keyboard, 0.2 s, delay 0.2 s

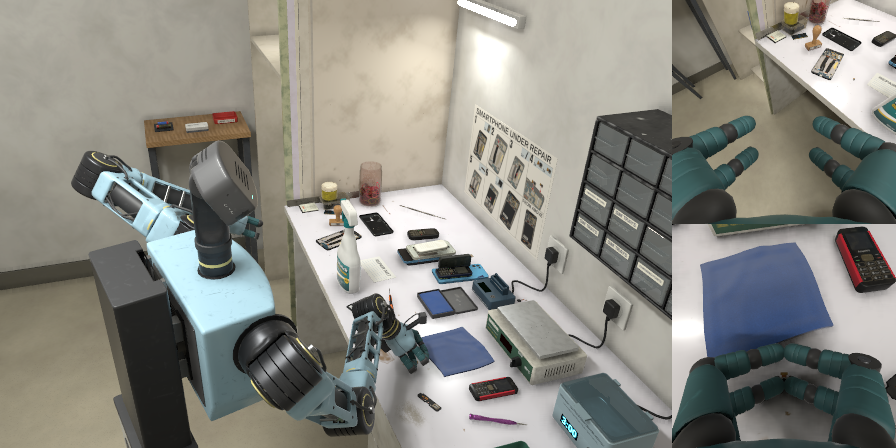R 227 1077 1172, 64 77 7, 11 0 -99, 0, tips 19 -7 110, 19 7 109, -19 8 109, -19 -8 109. L -259 917 1553, 31 66 68, 91 0 -41, 53, tips 19 34 117, 19 -34 117, -19 -35 117, -19 34 117. Base. Camera 1087, 0 50 87, 100 0 0

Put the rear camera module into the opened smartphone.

R> r10 thumb 0 -1 1 index 0 2 1 middle 0 1 1 ring 0 -1 1 L> x1
